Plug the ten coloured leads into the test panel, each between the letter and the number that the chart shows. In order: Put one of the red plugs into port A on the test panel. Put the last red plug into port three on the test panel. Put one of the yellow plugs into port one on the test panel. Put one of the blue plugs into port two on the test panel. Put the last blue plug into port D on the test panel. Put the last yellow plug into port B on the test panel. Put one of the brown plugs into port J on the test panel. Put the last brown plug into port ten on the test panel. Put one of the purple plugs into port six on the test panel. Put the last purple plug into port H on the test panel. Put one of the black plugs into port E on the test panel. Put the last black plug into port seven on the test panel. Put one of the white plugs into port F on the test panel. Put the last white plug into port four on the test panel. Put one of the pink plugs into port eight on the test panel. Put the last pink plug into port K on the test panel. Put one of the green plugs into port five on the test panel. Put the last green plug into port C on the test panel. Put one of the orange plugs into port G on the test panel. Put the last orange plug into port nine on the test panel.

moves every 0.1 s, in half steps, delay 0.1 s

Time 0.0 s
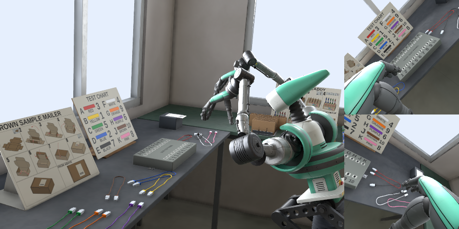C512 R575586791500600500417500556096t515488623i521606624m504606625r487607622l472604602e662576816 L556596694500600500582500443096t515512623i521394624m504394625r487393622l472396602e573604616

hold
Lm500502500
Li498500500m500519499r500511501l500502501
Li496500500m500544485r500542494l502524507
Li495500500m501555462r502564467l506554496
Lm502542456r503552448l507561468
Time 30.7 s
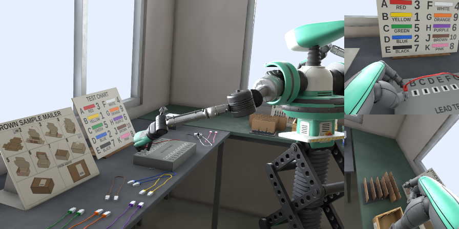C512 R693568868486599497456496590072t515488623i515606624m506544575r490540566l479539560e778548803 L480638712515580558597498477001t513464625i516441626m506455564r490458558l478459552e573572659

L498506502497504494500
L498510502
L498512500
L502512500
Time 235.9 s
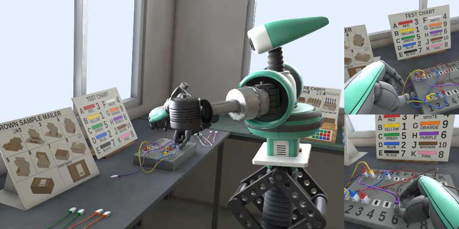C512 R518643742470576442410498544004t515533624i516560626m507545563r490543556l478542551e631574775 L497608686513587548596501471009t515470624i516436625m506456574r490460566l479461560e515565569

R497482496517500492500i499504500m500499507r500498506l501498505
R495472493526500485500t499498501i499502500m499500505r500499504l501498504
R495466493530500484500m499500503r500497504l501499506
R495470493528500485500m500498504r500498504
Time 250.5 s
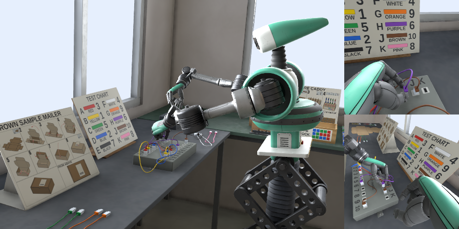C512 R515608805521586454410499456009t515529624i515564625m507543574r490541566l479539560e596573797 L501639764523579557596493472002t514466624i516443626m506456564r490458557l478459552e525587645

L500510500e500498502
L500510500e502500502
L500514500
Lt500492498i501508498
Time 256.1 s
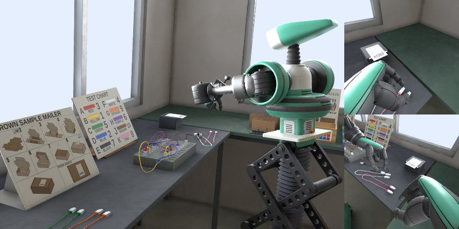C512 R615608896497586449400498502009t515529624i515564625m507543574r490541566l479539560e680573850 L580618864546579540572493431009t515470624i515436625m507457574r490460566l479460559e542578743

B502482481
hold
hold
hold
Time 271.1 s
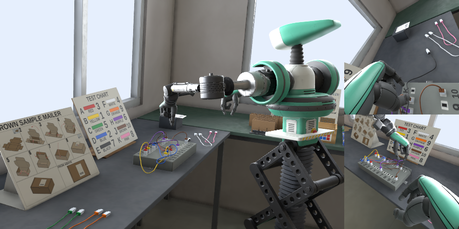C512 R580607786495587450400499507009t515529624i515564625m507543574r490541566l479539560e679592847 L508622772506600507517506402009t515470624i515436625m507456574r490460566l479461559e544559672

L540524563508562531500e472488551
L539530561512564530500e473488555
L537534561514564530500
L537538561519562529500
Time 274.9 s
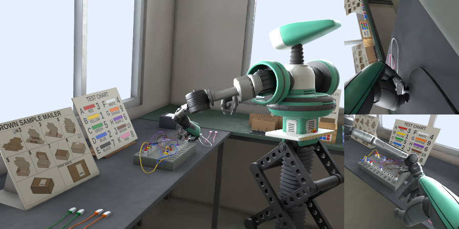C512 R580607786495587450400499507009t515529624i515564625m507543574r490541566l479539560e679592847 L536655821485566574401485493007t515469625i515438626m507457574r490460567l479461559e535582712

Li500499500
Lt500495500i500503500
Lt500493500i501505500
hold
Lt500493500i501507500
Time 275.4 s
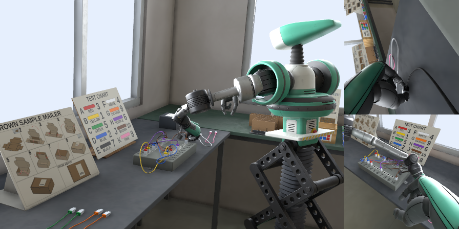C512 R580607786495587450400499507009t515529624i515564625m507543574r490541566l479539560e679592847 L537655821485566574401485493002t515465625i515440626m507457574r490460567l479461559e535583712

Lt500498499i501504499
Lt500493497i501508497m500500499r500500499l500500499
Lt501487495i502513495m500500497r500500497l500500497
Lt501484494i503516494l501500497
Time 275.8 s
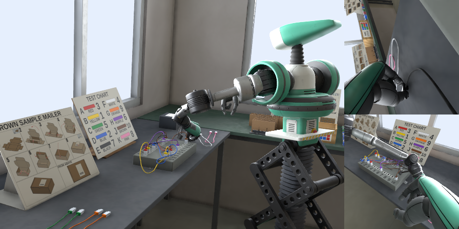C512 R580607785495587450400499507009t515529624i515564625m507543574r490541566l479539560e679592847 L537655821485566574401485493000t515463625i516441627m507457574r490460567l479461559e535583712

Lt501486495m500500497r500500497
Lt501486495m500500497r500500497l501499498
Lm500500497l501499498
Lm500500497r500500497l500500498
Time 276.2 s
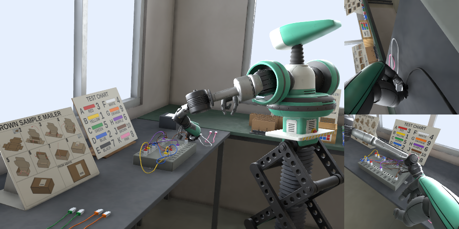C512 R580607786495587450400499507009t515529624i515564625m507543574r490541566l479539560e679592847 L537655821485566574401485493000t515461624i516442626m507456570r490460563l479461556e535583712

Lm500500497r500500497l500500498
hold
L498502500m500500497r500499497l500499498
L498484498
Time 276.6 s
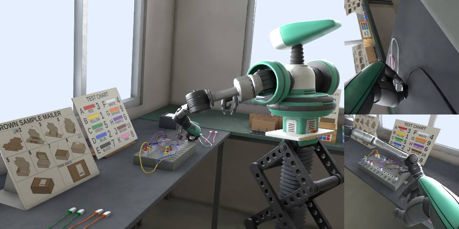C512 R580607786495587450400499507009t515529624i515564625m507543574r490541566l479539560e679592847 L537655821485566574401485493000t515461624i516442626m507456566r490460559l479460553e535583712

L498462498e491472489
L499428490494496499500t501488496i502514495m500499498r500499499l500499499
L502404480488490497500t501493498i501509497r500499499l500499499
L505386460477482493500r500498499
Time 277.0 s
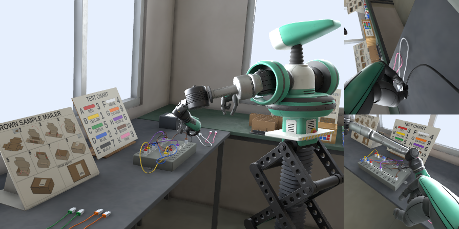C512 R580607786495586450400499507009t515529624i515564625m507543574r490541566l479539560e679592847 L536646820483568572402485491000t515461624i516442626m507455564r490459557l478459552e534578710

L507376444467476490500t501492497e492424451
L506372436463472487500t501490496i502511496e498428451
L506372436462470485500t501488496i502512496e501436458
R500500500 L506376432460470483500t501487495i502514495
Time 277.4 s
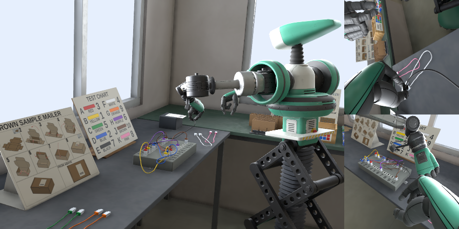C512 R580607786495586450400499507009t515529624i515564625m507543574r490541566l479539560e680592847 L537621808478582553403489477000t516462624i516443626m507455563r490457556l478458551e533564700

L509386427458468479500t501485495i502515495
L517422409457462474500
L526468390453458470500
L531510379454456466500
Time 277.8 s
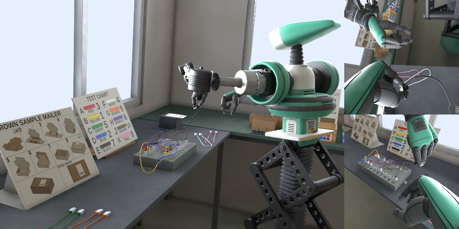C512 R580607786495586450400499507009t515529624i515564625m507543574r490541566l479539560e679592847 L540602791483596522410494456000t516462624i516443626m507455563r490457556l478458551e534556691

L532534375456456462500
L529548377459456459500
L521550384461456457500
L481554407463456455500
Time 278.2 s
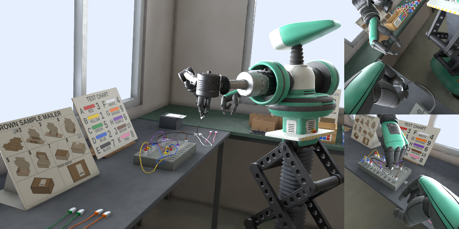C512 R580607786495586450400499507009t515529624i515564625m507543574r490541566l479539560e679592847 L547609765507599492427500431000t516462624i516443626m507455563r490457556l478458551e541558675

L438558434465456453500
L394562461467456454500
L374564476471458454500
L379564485477462459500e456518581
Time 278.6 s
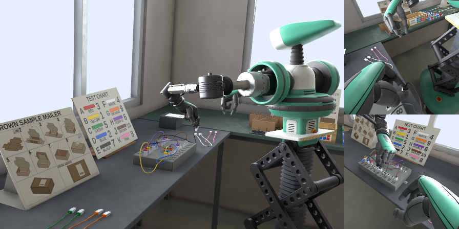C512 R580607785495587450400499507009t515529624i515564625m507543574r490541566l479539560e679592847 L538619752539590479449502414000t516462624i516443626m507455563r490457556l478458551e544559672

L399562489484468466500e464518582
L438554494490482481500
L476548497
L498528500
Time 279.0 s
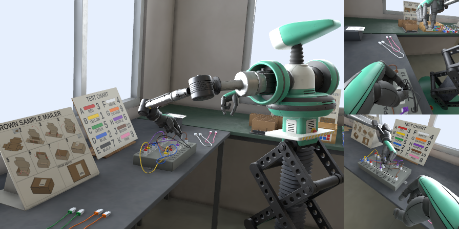C512 R580607786495587450400499507009t515529624i515564625m507543574r490541566l479539560e679592847 L518632749565574480470500405000t516462624i516443626m507455563r490457556l478458551e536563687

L502510500500500502500t501488496i502513495r499499499
Lt500492498i501508497
L500500500t500494498i501507497r499500500
Lt500493498m500500501r500501501l500500501
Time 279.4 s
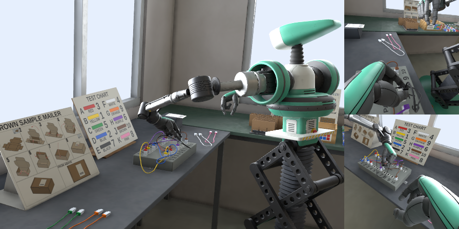C512 R580607786495587450400499507009t515529624i515564625m507543574r490541566l479539560e679592847 L518635749564574480470500405000t515462625i516443626m507455563r490457556l478458551e535565689

Li501507498
Lm500500502
L500504500500496502500
L500512500496488503500
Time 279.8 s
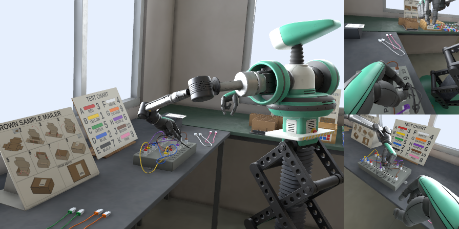C512 R580607786495587450400499507009t515529624i515564625m507543574r490541566l479539560e679592847 L518635749564574480470500405000t515463625i516443626m507455565r490458557l478458552e535565689

L500520500494486503500
L500524500496488503500
L500520500498492502500
hold
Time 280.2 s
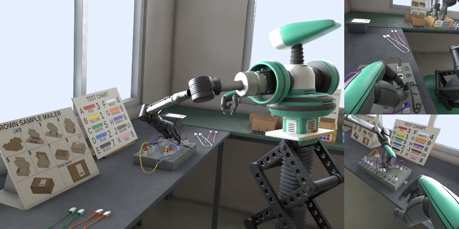C512 R580607786495587450400499507009t515529624i515564625m507543574r490541566l479539560e679592847 L518639749564575483478496402000t515463625i516443626m507455565r490458557l478458552e536565687

hold
hold
L502502500502500502500
L502506500
L502508500502500502500
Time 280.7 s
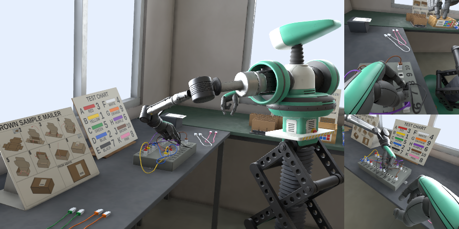C512 R580607786495587450400499507009t515529624i515564625m507543574r490541566l479539560e679592847 L518640749564575484479496402000t515463625i516443626m507455565r490458557l478458552e536565687

L500510500
L500512500
L500512500
L502510500t500491497i502509497
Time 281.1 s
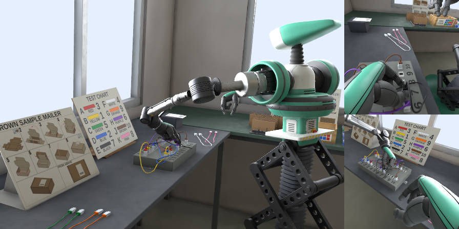C512 R580607786495587450400499507009t515529624i515564625m507543574r490541566l479539560e679592847 L518641749563576484479497402000t516463625i516443626m507455565r490458557l478458552e536565687

Lt501489497i502510497m500500499
Lt501488496i502511496m500500498l501500499
Lt501486495i502513495r500499499
Lt501482493i502517493
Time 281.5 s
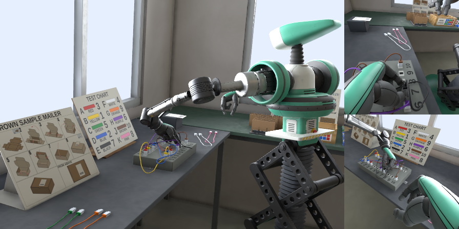C512 R580607786495587450400499507009t515529624i515564625m507543574r490541566l479539560e679592847 L518642750563576484479497402000t516462625i517443626m507455564r490458557l478458552e536566688

Lt502473488i504526488
Lt503469485i506529484
L500506496
L502510496i506529484
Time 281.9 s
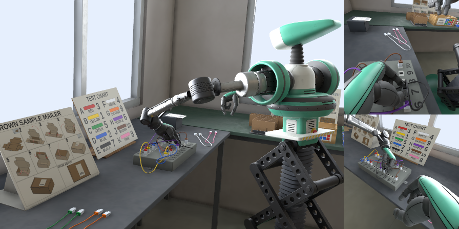C512 R580607786495587450400499507009t515529624i515564625m507543574r490541566l479539560e679592847 L518643750563576484479497402000t515461624i516444625m507455563r490457556l478458551e536566688

L502514496i506529485
L502518496
L500520496
L502522496
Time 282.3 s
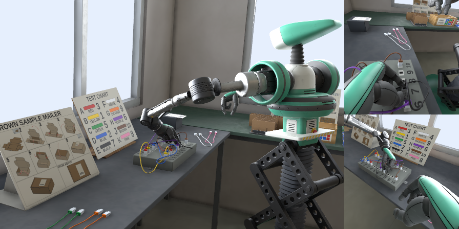C512 R580607786495587450400499507009t515529624i515564625m507543574r490541566l479539560e679592847 L518643749563576485480497402000t516461624i516444625m507455563r490457556l478458551e536566688

L502526496
L502524496
L502522496
hold
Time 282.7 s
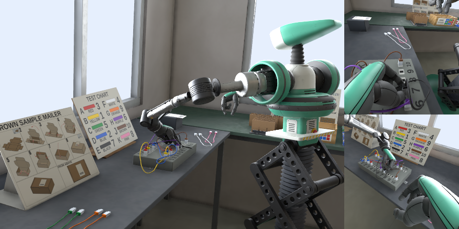C512 R581607785495587450400498507009t515529624i515564625m507543574r490541566l479539560e679592847 L518645749563576485479497402000t517461624i517444625m507455563r490457556l478458551e536567689

hold
R502500516 L502510500t502473487i505526487
R508498529 L502500502t500487494i502513494m500501504r500502503l501502502
R511498538 L502498502t499503499i500498499m500503506r500502507l501502506
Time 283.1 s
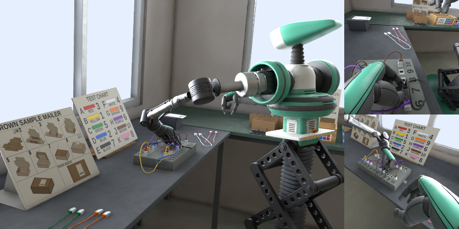C512 R581607786495587450400498507009t515529624i515564625m507543574r490541566l479539560e680592847 L518644749563576484479497402000t517461624i516444625m507455563r490457556l478458551e536567689

R512500534 L502498502t499508500i499492500m499501506r500502508l500502505
R507500521 Lt499509501i499491501r500501506
L500494500t499508501m500500502r500501503l500500502
R500500498 L494478499t499507501i499498501m500500502r500500502
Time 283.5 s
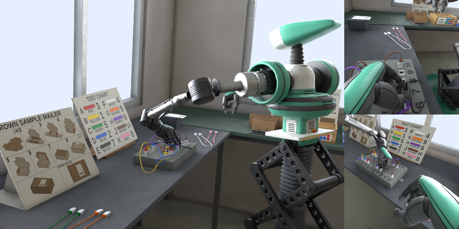C512 R583607793495586450400499507009t515529624i515564625m507543574r490541566l479539560e685590848 L519644750563576484479497402007t515468624i516437625m506457570r490460565l478461556e536567688

L490458503m500500502r500500501l500500502
L490430519503504506500i500501500m500500502l500500502
L497414540506510515500t500499500m500500502
L519424577513522528500t501497500m500500502e495474505
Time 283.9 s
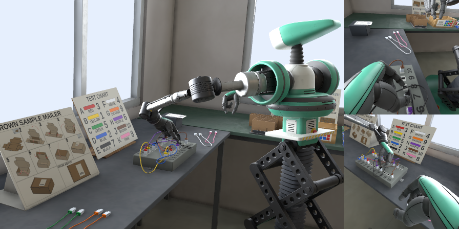C512 R583607793495587450400499507009t515529624i515564625m507543574r490541566l479539560e685590848 L516634753560578484478497403012t514474625i515436626m506457572r490460566l478461559e536565687

L541452608517532538500e491478521
L555478628523538545500e487486539
L557498628527538546500e486494547
L555516624531536544500e485500559
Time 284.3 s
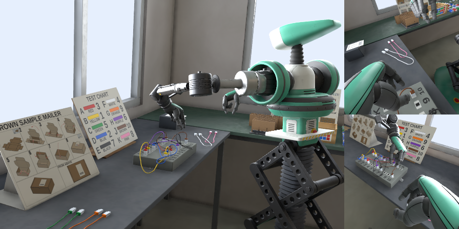C512 R583607793495586450400499507009t515529624i515564625m507543574r490541566l479539560e685591848 L523626775533593484457500410009t515471625i516436626m506457574r490460566l478461559e535560690

L554536620533536542500e486508565
L554542620535536539500
L554542620538538537500
L551534621542538533500
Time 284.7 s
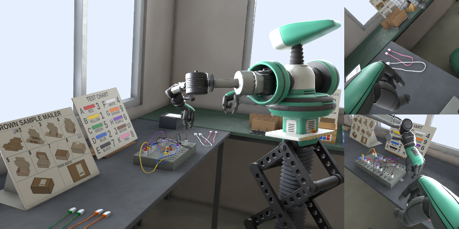C512 R583607793495587450400499507009t515529624i515564625m507543574r490541566l479539560e685591848 L531632797506600499437503423009t515471625i516436626m506457574r490460566l478461559e532561703

L551526621544538532500e503526573
L551522621547538530500e507530573
L551518621549540528500e513540574
L549520621550540522500e521558573
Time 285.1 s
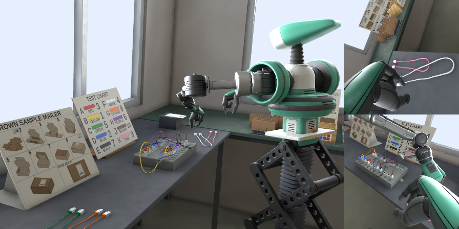C512 R583607793495587450400499507009t515529624i515564625m507543574r490541566l479539560e685590848 L543637827486593533415506448009t515471625i516436626m506457574r490460566l478461559e532566719

L545516621550538518500e531566572
L538520603544532516500e538568567
L530526580537526513500e539562555
L516536546523514507500
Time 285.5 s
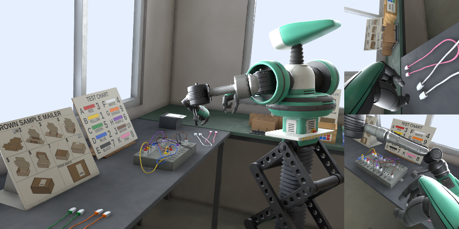C512 R583607793495587450400499507009t515529624i515564625m507543574r490541566l479539560e685591848 L551640851487576563404506473009t515471625i516436626m506457574r490460566l478461559e537578734

L506542519510506503500
L498528502
hold
hold
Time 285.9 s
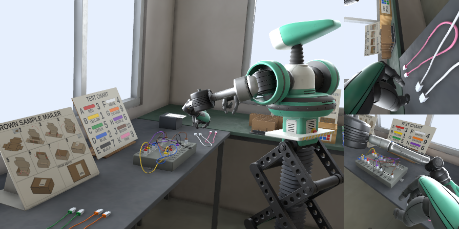C512 R583607793495587450400499507009t515529624i515564625m507543574r490541566l479539560e685591848 L553646855488572569403506478009t515471625i516436626m506457574r490460566l478461559e542586739

hold
hold
hold
L504504500510496501500
L510508499518494504500
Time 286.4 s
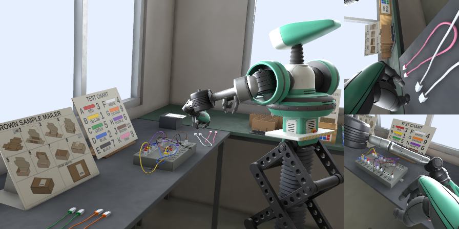C512 R583607793495586450400499507009t515529624i515564625m507543574r490541566l479539560e685591848 L553646855488571569403506478009t515471625i516436626m506457574r490460566l478461559e542586739

L512512499522494505500
L510508499520496504500
L506506499
hold
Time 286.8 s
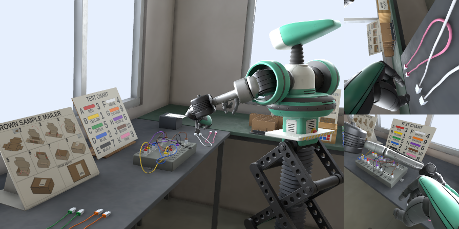C512 R583607793495586450400499507009t515529624i515564625m507543574r490541566l479539560e685591848 L555648855483561578403506475009t515471625i516436626m506457574r490460566l478461559e543591735

hold
hold
L500514500500498500500
L500528502
L502534502
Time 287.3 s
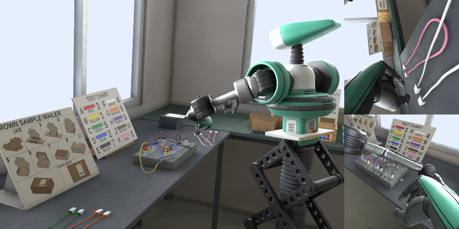C512 R583607793495587450400499507009t515529624i515564625m507543574r490541566l479539560e685591848 L555650855483561578404506474009t515471625i516436626m506457574r490460566l478461559e543592734

L502530502
L500526500e509512505
L500524498e509510505
L500516498e506506503
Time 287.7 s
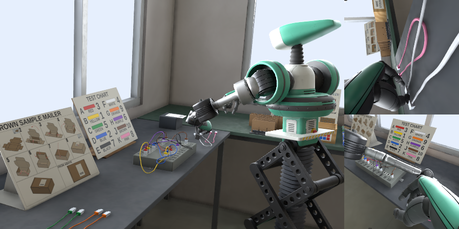C512 R583607793495587450400499507009t515529624i515564625m507543574r490541566l479539560e685591848 L555656855482561578404506474009t515471625i516436626m506457574r490460566l478461559e546596735

Le504502502
L500506500500500500500t503500500
hold
Lt504500500
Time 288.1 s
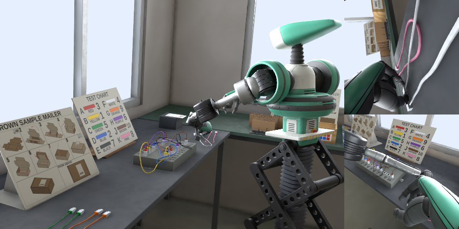C512 R583607793495587450400499507009t515529624i515564625m507543574r490541566l479539560e685590848 L555656855482560578404506474009t512470624i515436626m506457574r490460566l478461559e547596736

Lt504497500i500503500
L500504500t503494500i500506500
L500502500
Lt503494500i501507500
L498502500t502494500i501508500
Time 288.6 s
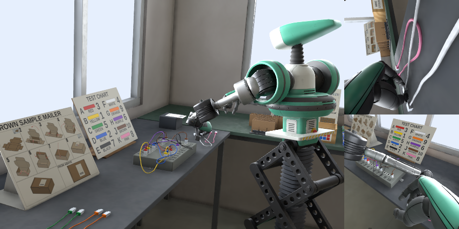C512 R583607793495587450400499507009t515529624i515564625m507543574r490541566l479539560e685590848 L555656855482560578404506474004t513467625i515439626m506457574r490460566l478461559e547596736

Lt502497499i501505498
Lt503492497i502509496m500500499r500500499l501500499
Lt503487495i503514494m500500497r500500497l501500497
Lt503484495i503515494
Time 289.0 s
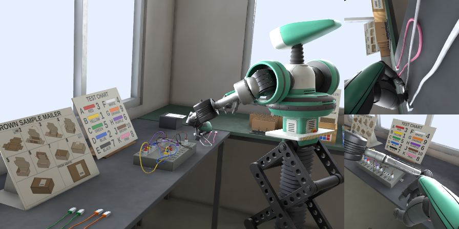C512 R583607793495587450400499507009t515529624i515564625m507543574r490541566l479539560e685590848 L555656855482560578404506474001t513466624i516442626m506457573r490460565l479461559e547596736

L498494498t502486495m500500497r500500497
L500484498m500500497r500500497l501500498
L500476498t502488496i501513495m500500497l501499498
L500476500t502493498i500508497m500500497r500500497l500500498
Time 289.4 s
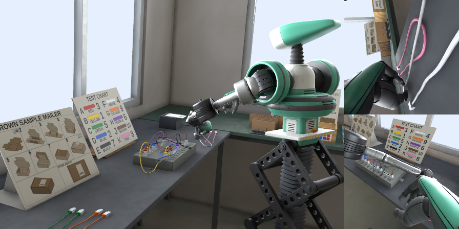C512 R583607793495586450400499507009t515529624i515564625m507543574r490541566l479539560e685590848 L555654855482560578404506474000t514465624i517442626m506457569r490460562l479461556e546596735

L500484500t502494499i500507498m500500497r500500497l500500498
Lm500500497r500499498l500500498
Lm500499498l500499499
hold
